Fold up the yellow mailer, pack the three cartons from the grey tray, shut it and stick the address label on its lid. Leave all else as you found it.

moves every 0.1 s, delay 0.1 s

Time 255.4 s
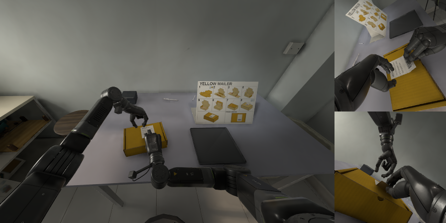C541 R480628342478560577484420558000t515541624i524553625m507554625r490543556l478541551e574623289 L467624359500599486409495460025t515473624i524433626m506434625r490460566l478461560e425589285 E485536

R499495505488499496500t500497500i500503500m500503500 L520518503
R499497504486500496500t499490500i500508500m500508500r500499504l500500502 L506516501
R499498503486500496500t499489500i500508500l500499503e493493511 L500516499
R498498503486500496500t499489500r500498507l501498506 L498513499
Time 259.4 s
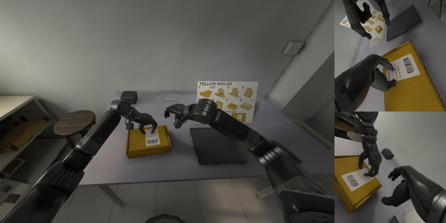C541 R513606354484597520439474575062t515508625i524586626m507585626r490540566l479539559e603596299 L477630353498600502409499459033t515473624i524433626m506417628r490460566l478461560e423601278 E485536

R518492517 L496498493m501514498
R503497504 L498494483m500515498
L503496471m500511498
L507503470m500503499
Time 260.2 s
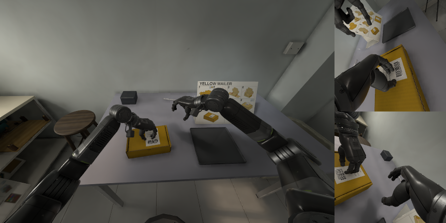C541 R521602362481596520433473569062t515508625i524586626m507585626r490540566l479539559e608591297 L479631343497600500409498459023t515473624i524435625m507435625r490460566l478461560e420606274 E485536

L497509498i500497501m500497501
Li500496501
hold
Li501496501m500497502
Li501495501m500496502
hold
R499499499
R499499498 Li501494502m500496503
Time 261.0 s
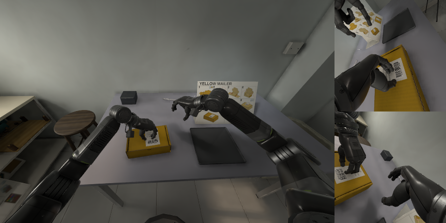C541 R521602362481596520433473569062t515508625i524586626m507585626r490540566l479539559e608591297 L480631343498600500409498459023t515473624i523435624m506434624r490460566l478461560e420606273 E485536

Lm500495503
hold
R499499500 Li501493502
hold
L497505499t500504501i501489502m499491503
L495488500t500509500i501482501m499484502
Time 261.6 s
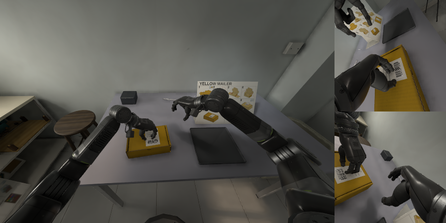C541 R521602362481596520433473569062t515508625i524586626m507585626r490540566l479539559e608591297 L480631344498600500409498459024t515473624i523435625m506434625r490460566l478461560e420606274 E485536

L489471501499499501500t500514500i501474500m499476501
L475463498501495498500t500515500i500479498m500475499
L459467492503491495500t500511500i500494499m501492499
L448476486504489494500i500503500m501502499
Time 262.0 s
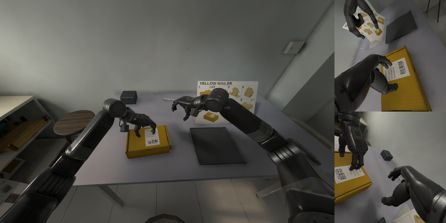C541 R521602361481596519433473569062t515508625i524586626m507585626r490540566l479539559e608591296 L474622342499600500410499456064t515488625i524409625m505408626r490460566l478461560e417603274 E485536

L445479486504488494500m501507500
L445480486504488494500i500503500
L446481487504489494500m500502500
L445481487504489494500
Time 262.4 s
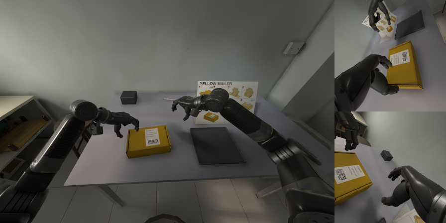C541 R521602361481596520433473569062t515508625i524586626m507585626r490540566l479539559e609591297 L454614338506600506418509443063t515492624i524414625m507414626r490460566l478461560e404604263 E485536

L445481486504489494500
L445480486504488494500
L450482487504490495500
L468489492502493496500
